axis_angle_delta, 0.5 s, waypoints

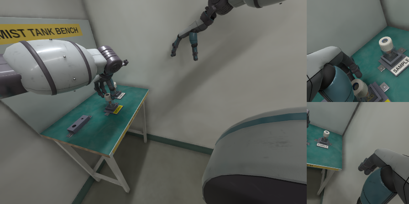R 517 -658 1105, 0 0 -100, 100 0 0, 119, tips 21 -14 152, 30 130 154, 6 130 155. L 775 -271 908, -1 -2 -100, -97 -25 1, 49, tips 22 -23 153, 34 -93 155, 9 -93 154. Base. Camera 232 -65 1251, 52 -60 -61, -75 -66 0

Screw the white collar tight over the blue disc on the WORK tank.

right position: 0.1 0.0 0.0; rotation: 0.93 -0.35 0.12 0.1
left position: 0.1 0.0 0.0; rotation: 0.04 -0.01 1.00 21.8; gripper: 3.5; thumb: -0.1 -0.6 0.0; index: 0.0 0.7 0.0; middle: 0.0 0.7 0.0
base: 0.0 0.0 0.0
